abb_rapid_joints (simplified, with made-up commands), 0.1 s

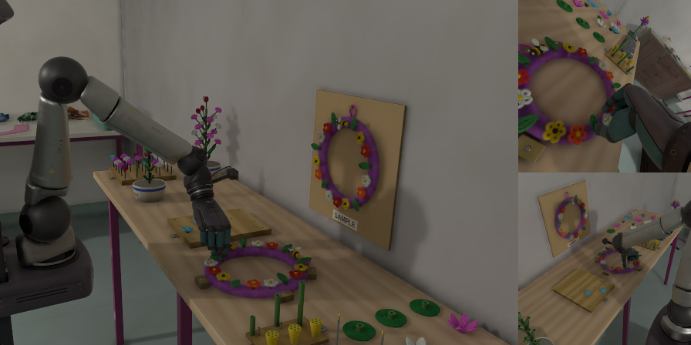R joints 63 17 50 115 -60 60 110, 408 -232 50, 0 -1 -100, 0 -100 1, 15, tips 15 25 124, 15 68 125, 7 44 74, -10 41 66, -21 39 59. Torso joints 467. Base. Camera -92 -1206 557, 51 82 -26, 85 -52 3
MoveAbsJ [63.0,16.8,49.7,115.0,-60.1,59.7,109.7], v10, fine, tool0;
g_MoveTo 15.5;
Set_thumb [15.1,25.4,124.1];
Set_index [15.2,68.1,125.2];
Set_middle [6.6,43.7,73.8];
Set_ring [-9.7,40.6,66.0];
Set_little [-21.3,39.5,59.4];
Set_torso [467.1];
Set_base [0.0,0.0,0.0];

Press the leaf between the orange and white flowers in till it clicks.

MoveAbsJ [61.4,19.0,48.4,116.0,-62.8,59.1,112.9], v100, fine, tool0;
g_MoveTo 15.8;
Set_thumb [15.5,25.3,124.3];
Set_index [15.0,68.7,125.2];
Set_middle [6.5,43.7,73.8];
Set_ring [-9.8,40.7,66.1];
Set_little [-21.5,39.5,59.8];
Set_base [-0.2,0.1,0.0];
